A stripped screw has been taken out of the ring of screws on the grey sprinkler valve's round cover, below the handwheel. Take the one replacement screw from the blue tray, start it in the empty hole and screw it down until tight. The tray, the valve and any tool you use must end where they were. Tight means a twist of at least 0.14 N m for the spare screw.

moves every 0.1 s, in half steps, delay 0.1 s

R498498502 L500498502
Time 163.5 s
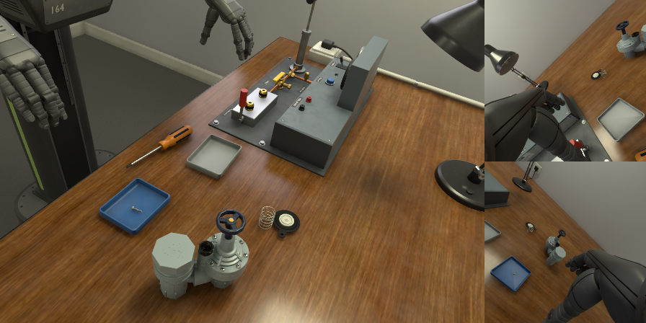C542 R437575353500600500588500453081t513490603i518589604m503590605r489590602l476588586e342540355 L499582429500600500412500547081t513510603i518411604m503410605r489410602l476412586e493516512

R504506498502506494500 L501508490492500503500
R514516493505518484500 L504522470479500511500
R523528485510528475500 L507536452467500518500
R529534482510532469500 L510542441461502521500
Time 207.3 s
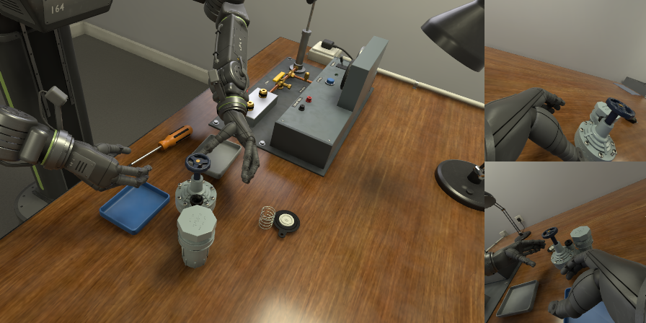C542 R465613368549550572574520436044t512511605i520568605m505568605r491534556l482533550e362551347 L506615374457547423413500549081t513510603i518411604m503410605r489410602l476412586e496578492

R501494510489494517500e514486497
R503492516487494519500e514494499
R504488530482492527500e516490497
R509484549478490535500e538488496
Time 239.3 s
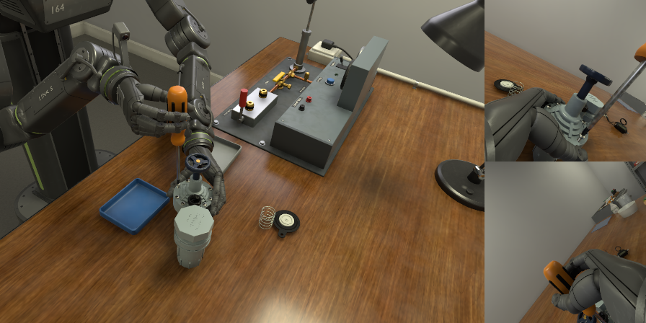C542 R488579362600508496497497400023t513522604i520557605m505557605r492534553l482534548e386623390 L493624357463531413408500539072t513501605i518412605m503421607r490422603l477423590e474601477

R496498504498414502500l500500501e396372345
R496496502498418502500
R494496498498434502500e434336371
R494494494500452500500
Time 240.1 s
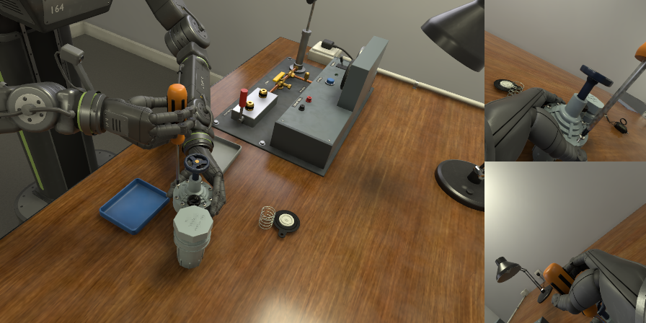C542 R488579365577509563564495423023t513521604i520557605m505557605r492534555l481534549e365586353 L493624357463531413408500540072t513501605i518412605m503421607r490422603l477423590e474601477

R496498496498474502500
R493498490500474502500
R493500492500472502500
R494502498498468502500
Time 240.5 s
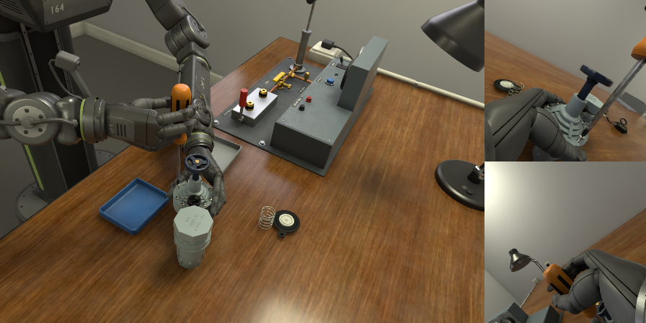C542 R488579364567509574574495433023t513521604i520557605m505557605r492534555l481534549e368566347 L493624357463531413408500539072t513501605i518412605m503421607r490422603l477423590e474601477

R498502502498468502500
R500502504496456502500
R502500502496442502500
R502500502496426504500
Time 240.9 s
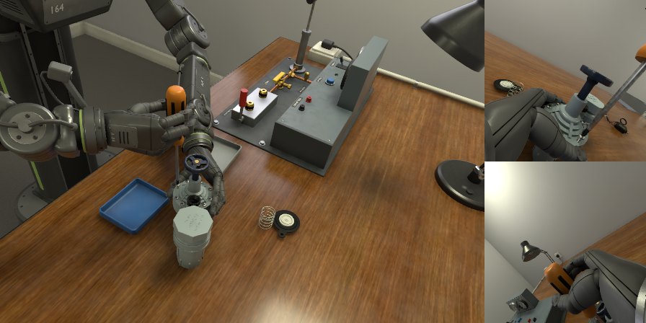C542 R486579364552509585585494448023t513521604i520557605m505557605r492534555l481534549e373558345 L493624357463531413408500540072t512501605i518412605m503421607r490422603l477423590e474601477

R500502502496420504500
R498500504496436504500
R498500504498460502500
hold
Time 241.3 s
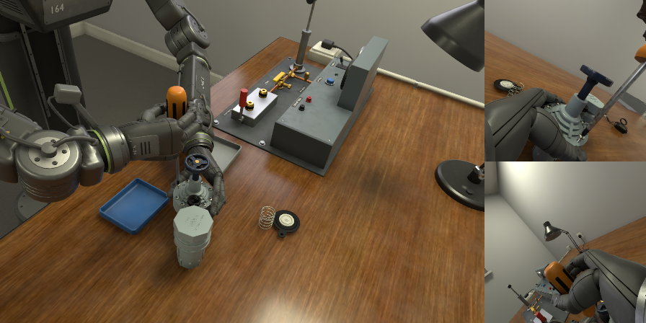C542 R486579364515512598599495485023t513521604i520557605m505557605r492534555l481534549e389555346 L493624357463531413408500539072t512501605i518412605m503421607r490422603l477423590e474601477

Rt500501500m500498500l501499501
Rt500505500i500496500m500494500
R500498504
Rt500502500i500496500m500494499
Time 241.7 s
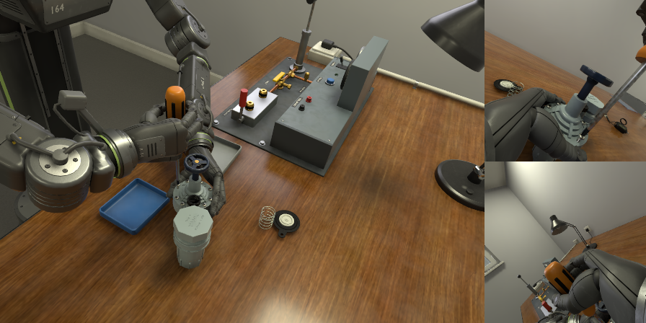C542 R485579364507512599600495493021t513522604i520556605m505555606r492534555l482533550e392555347 L493624357463531413408500540072t512501605i518412605m503421607r490422603l477423590e474601477

Rt500506498i499498499m500497498
Rt501515495i499494498m500494497r500500498l500500498
Rt502524491i498491496m499491495
R500500502i499491497r500500498l501500498
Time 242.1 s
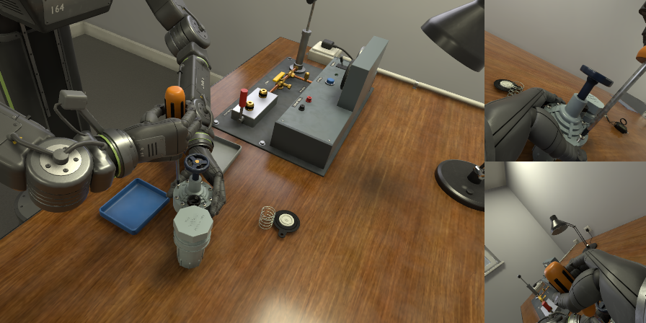C542 R485579364507512599600495493016t513525604i520554605m505552605r492534555l482533550e392555347 L493624357463531413408500540072t512501605i518412605m503421607r490422603l477423590e474601477

R500502502i499491497m499491496r500500498l501500498
R500504504500514500500r500500498
R498502504500532500500l500500498
R498502504502548500500t500518493i499494499r500500498l500500498
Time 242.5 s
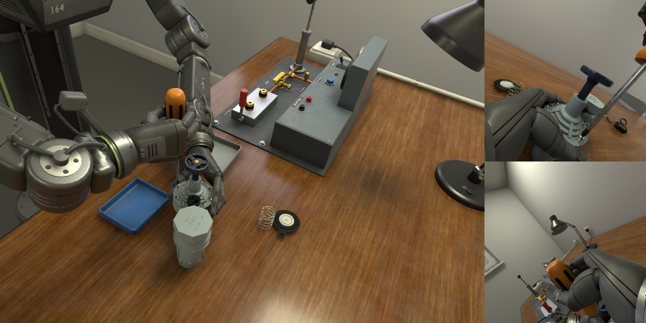C542 R485580364509512599600495492009t514528603i519550603m504549604r492535551l483533547e392555347 L493624357462531413408500540072t512501605i518413605m503421607r490422603l477423590e474601477

R496500502502556500500m500493497r500500498
R498500504502560498500
R498498504502560498500i499492498r500501498l500501498
R498498504502560498500
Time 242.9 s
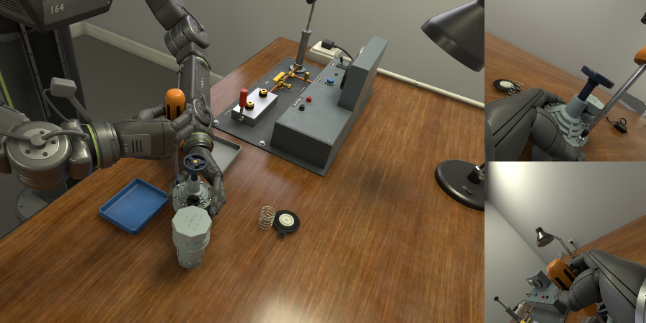C542 R486580364536511593593495464010t514529603i519552604m505549604r492535550l482533545e379556345 L493624357462531413408501540072t511501604i518413605m503421607r490421603l477423590e474601477

R500498504502558500500 Lt501480501m499514498
R502500506502550500500i499492497r500501498l500501499
R499502508502538502500
R505500518500522502500
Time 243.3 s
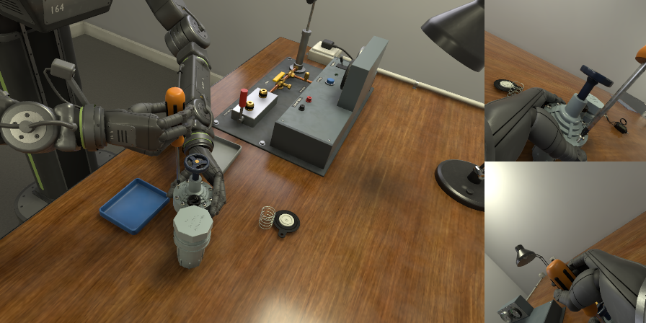C542 R487579364564509576577494436010t514528603i519551604m505549604r492536548l482534543e369563346 L493624357462531413408500540072t512501605i518413605m503421607r490421603l477423590e474601477

R503498516500518500500t499519492m500494497e491654550
R496500502502520500500e496664564
R489504489504524498500
R489504485504532498500t501521492i499495499
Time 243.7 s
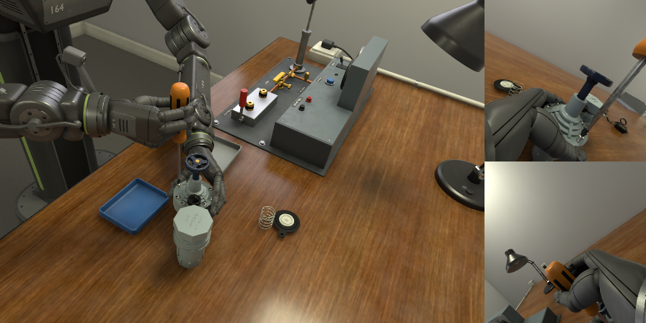C542 R489579366572511568569494428010t512527604i519550604m505548604r492537548l482535543e367583352 L493624357462531413408500540072t512501605i518413605m503421607r490421603l477423590e474601478

R495502492504542498500
R500502496504554498500
R500502496504562496500
R502502496506564496500i500493497
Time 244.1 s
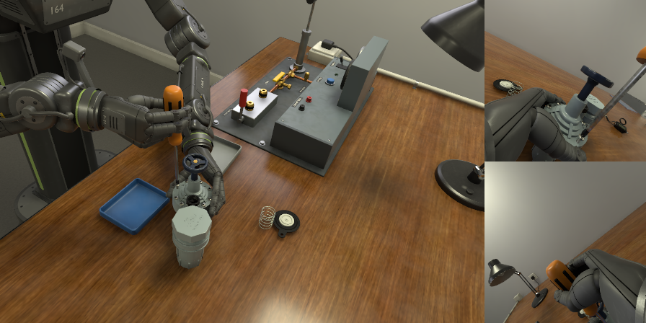C542 R487580364584511553554495416010t513528603i519551604m505549604r492537548l482535543e369606366 L492624357462531413408501540072t512501605i518413605m503421607r490421603l477423590e474601477

R502500498504564496500
R502500500504564496500 Lt502481501
R504500502504564498500e584550628
R504500504504562498500t499519492i499494499e574528603
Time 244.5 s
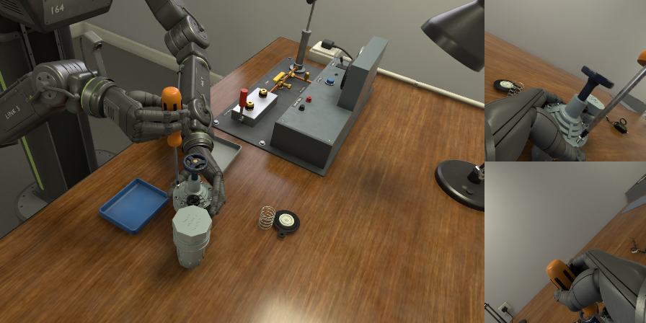C542 R487580363597509522522496403009t514528603i520550603m505549604r492537547l482535543e381623388 L493624357463531413408501540072t511501604i518413605m503421607r490421603l477423590e474601477

R506498504504562498500e565512574
R506498506502562496500e561504554
R506498506502562496500e560498534 Lt503481501
R505498508500552496500e551494519
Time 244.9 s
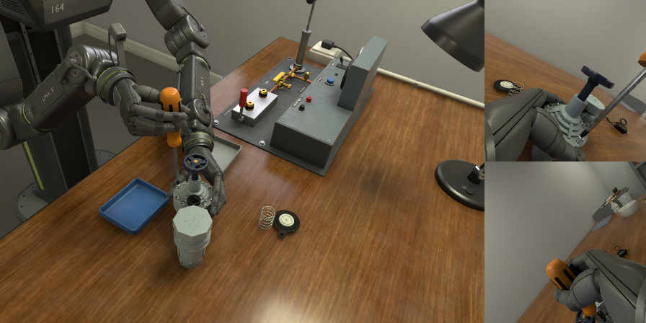C542 R487580361599509488488498401009t514529603i520551604m505549604r492537547l482535543e391627402 L493624357463531413408501540072t511501604i518413605m503421607r490421603l477423590e474601477

hold
Rt497518492
hold
hold
